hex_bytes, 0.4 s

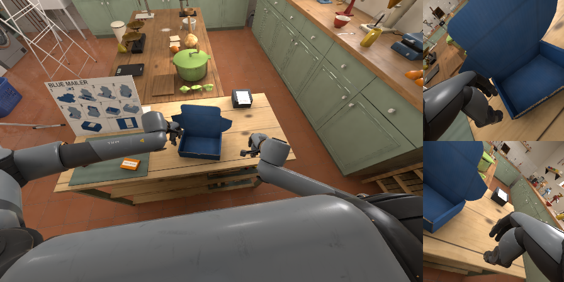R 187 574 299, 1 100 0, 10 0 99, 33, tips 17 22 124, 26 71 124, 6 72 125, -15 72 121. L -176 596 367, -1 98 -20, -9 -20 -98, 40, tips 17 -22 123, 26 -72 124, 6 -84 129, -15 -72 121. Head -8 59. Camera 1493, 0 86 52, 100 0 0

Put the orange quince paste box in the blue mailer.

800800800800800800A6C8008008008008008008008008008008008004F59577AB9A87FF7FFA5480080080080080080080086C7D7800800800800800
